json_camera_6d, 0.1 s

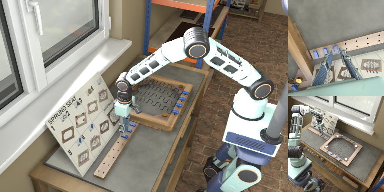R -94 163 1415, -5 80 60, -38 54 -75, 29. Base. Camera 1070, 5 -80 -60
{"arm": {"position": [-0.094, 0.163, 1.415], "rotation": [0.924, 0.264, -0.278, -0.381, 0.545, -0.747], "gripper": 0.029}, "base": [0.000, 0.000, 0.000]}

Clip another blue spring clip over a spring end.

{"arm": {"position": [-0.094, 0.164, 1.416], "rotation": [0.924, 0.264, -0.277, -0.380, 0.544, -0.748], "gripper": 0.029}, "base": [0.000, 0.000, 0.000]}
